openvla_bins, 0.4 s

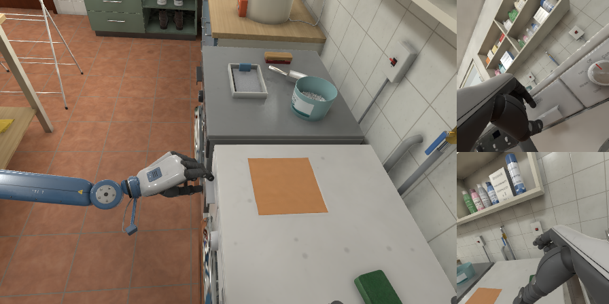R 243 228 393, 11 -26 96, 99 -7 -13, 136, tips 21 -15 175, 30 148 177, 6 149 178, -18 150 173, -40 147 146. L -78 97 872, 67 18 72, -63 65 42, 20, tips 21 -37 176, 23 -94 178, 7 -62 106, -14 -57 94, -31 -55 85. Camera 1511, 10 -66 -75

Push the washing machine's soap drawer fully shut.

127 127 128 128 128 128 255 128 128 128 128 128 128 128 128 128 128 128 128 128 128 128 70 113 103 128 128 128 87 128 135 129 129 128 127 127 128 128 128 128 128 128 128 128
